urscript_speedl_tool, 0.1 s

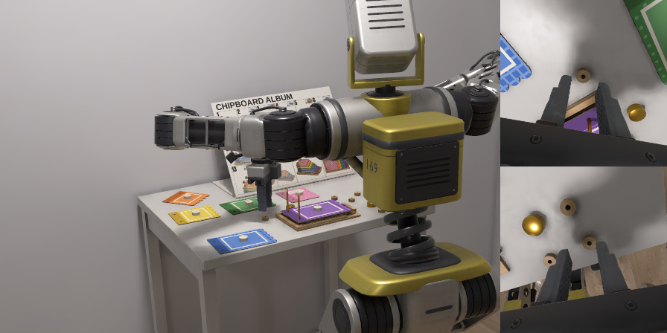R 363 607 1726, -1 100 0, 95 0 32, 29. L 7 608 1680, 0 100 0, 37 0 93, 29. Base. Camera 653, -2 29 96, 100 5 0

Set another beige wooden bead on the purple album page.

speedl(in_tool([-0.010, 0.011, -0.001, 0.00, 0.00, 0.00]), a=5) # right
rq_move(187) # right
speedl(in_tool([0.000, 0.000, 0.000, 0.00, 0.00, 0.00]), a=5) # left
rq_move(188) # left
set_base([0.000, 0.000, 0.00])
